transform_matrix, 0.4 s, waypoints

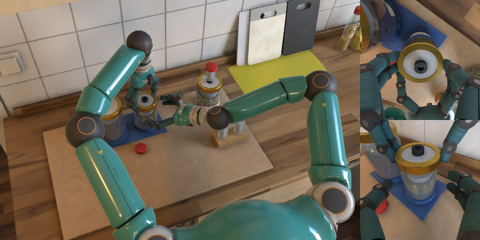R 569 111 103, 64 66 -39, 72 -69 0, 93, tips 0 -56 146, 12 54 147, -12 55 146. L 600 146 134, 0 0 -100, 55 -83 0, 68, tips 0 45 145, 12 -40 147, -12 -41 147. Base. Camera -211 270 1021, 61 -19 -77, -27 -96 2
right matrix: 0.269 0.722 0.638 0.569 0.286 -0.692 0.662 0.111 0.920 0.005 -0.393 0.103; gripper: 0.093; thumb: 0.000 -0.056 0.146; index: 0.012 0.054 0.147; middle: -0.012 0.055 0.146
left matrix: 0.834 0.552 -0.003 0.600 0.552 -0.834 -0.003 0.146 -0.004 0.001 -1.000 0.134; gripper: 0.068; thumb: 0.000 0.045 0.145; index: 0.012 -0.040 0.147; middle: -0.012 -0.041 0.147
base: 0.000 0.000 0.000

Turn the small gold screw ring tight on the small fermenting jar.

right matrix: 0.274 0.718 0.640 0.568 0.282 -0.696 0.660 0.111 0.920 0.000 -0.393 0.103; thumb: 0.000 -0.056 0.145; index: 0.012 0.055 0.147
left matrix: 0.843 0.537 -0.002 0.600 0.537 -0.843 -0.003 0.146 -0.003 0.001 -1.000 0.134; gripper: 0.070; thumb: 0.000 0.047 0.145; index: 0.012 -0.042 0.147; middle: -0.012 -0.043 0.147
